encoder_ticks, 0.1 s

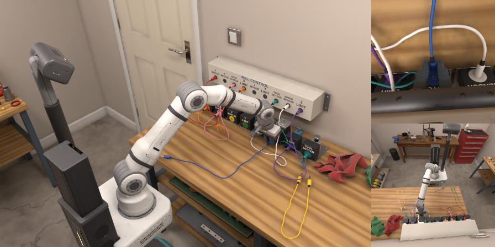R joints 22 42 83 9 41 -26, 698 -231 33, 28 -1 -96, 3 100 0, 14. Torso joints 382. Base. Camera -434 -910 1110, 54 60 -59, 69 -71 -9
2295,2523,2990,2146,2510,1753,14,382,0,0,2048

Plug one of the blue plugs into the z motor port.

2291,2544,2950,2142,2526,1762,0,382,0,0,2048
